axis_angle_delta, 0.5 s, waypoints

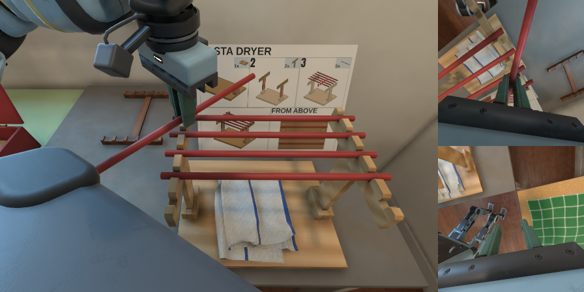R 402 -353 282, -1 21 -98, 51 -84 -18, 40. L 379 223 279, 0 1 -100, 25 97 1, 11. Base. Head 31 50. Camera 185 40 512, 55 33 -77, 52 -86 0

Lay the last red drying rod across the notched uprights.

right position: 0.0 0.0 0.0; rotation: 0.89 -0.44 -0.07 0.1
left position: -2.9 -14.7 1.0; rotation: -0.02 0.02 -1.00 35.4; gripper: 0.0
base: 0.0 0.0 0.0
